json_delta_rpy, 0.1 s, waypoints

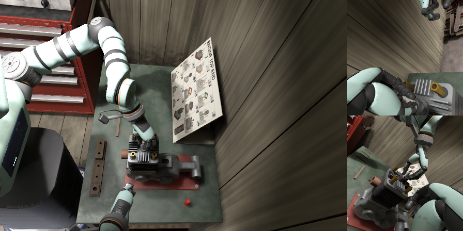R 476 -184 1081, 8 20 -98, 36 91 21, 14, tips 14 20 91, 14 58 92, 6 36 62. L 517 0 1070, -1 1 -100, -78 63 1, 3, tips 15 -32 104, 19 -47 105, 4 -48 104. Base. Camera 512 -331 1797, 12 51 -85, 99 -2 13

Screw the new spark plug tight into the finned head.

{"right": {"position": {"x": -0.4, "y": -0.6, "z": -0.1}, "rotation": {"roll": -0.3, "pitch": 0.1, "yaw": -0.2}, "grip": 0.17, "thumb": {"thumb_x": 0.3, "thumb_y": -0.5, "thumb_z": 0.0}, "index": {"index_x": 0.0, "index_y": 0.1, "index_z": 0.0}, "middle": {"middle_x": 0.0, "middle_y": -0.1, "middle_z": 0.0}}, "left": {"position": {"x": 0.9, "y": 0.4, "z": 0.4}, "rotation": {"roll": -0.6, "pitch": -0.2, "yaw": -38.2}, "grip": 0.00, "thumb": {"thumb_x": -2.1, "thumb_y": -10.1, "thumb_z": -3.7}, "index": {"index_x": -0.7, "index_y": 5.5, "index_z": -2.1}, "middle": {"middle_x": 0.2, "middle_y": 2.9, "middle_z": -1.3}}, "base": {"forward": 0.1, "left": -0.2, "turn_left": 0.0}}
